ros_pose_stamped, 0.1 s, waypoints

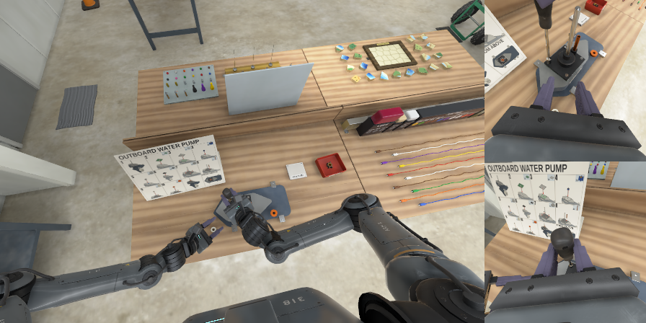R 354 19 253, 74 34 -59, 43 -90 3, 33. L 255 94 168, 37 -67 -64, -87 -49 0, 42. Base. Head -12 69. Camera 215 -11 966, 35 -7 -93, -20 -98 0
right_pose: {position: {x: 0.3544, y: 0.0189, z: 0.2529}, orientation: {x: -0.867, y: -0.205, z: -0.445, w: 0.088}}
right_gripper: {position: 0.0330}
left_pose: {position: {x: 0.2550, y: 0.0943, z: 0.1685}, orientation: {x: 0.781, y: -0.460, z: 0.365, w: 0.212}}
left_gripper: {position: 0.0417}
base: {forward: 0.0000, left: 0.0000, turn_left: 0.000}
head: {pan: -0.202, tilt: 1.200}

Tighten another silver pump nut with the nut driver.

right_pose: {position: {x: 0.3559, y: 0.0196, z: 0.2539}, orientation: {x: -0.877, y: -0.150, z: -0.452, w: 0.064}}
right_gripper: {position: 0.0000}
left_pose: {position: {x: 0.2554, y: 0.0938, z: 0.1684}, orientation: {x: 0.782, y: -0.460, z: 0.362, w: 0.213}}
base: {forward: -0.0001, left: 0.0002, turn_left: 0.000}
head: {pan: -0.192, tilt: 1.200}
